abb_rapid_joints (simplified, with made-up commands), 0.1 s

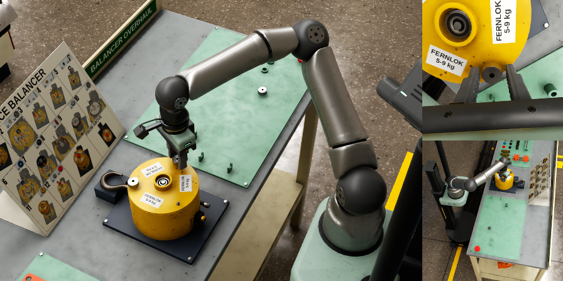R joints -132 -53 -84 106 -53 84 -1, 484 91 1072, 0 0 -100, 86 -51 0, 36. Torso joints 524. Camera -28 951 2236, 29 -60 -74, -91 -42 -1
MoveAbsJ [-131.6,-52.6,-84.3,106.4,-52.7,84.5,-1.0], v10, fine, tool0;
g_MoveTo 36.4;
Set_torso [523.7];

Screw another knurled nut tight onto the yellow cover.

MoveAbsJ [-132.5,-58.2,-80.7,106.6,-57.0,88.9,-25.1], v300, fine, tool0;
Set_torso [524.7];
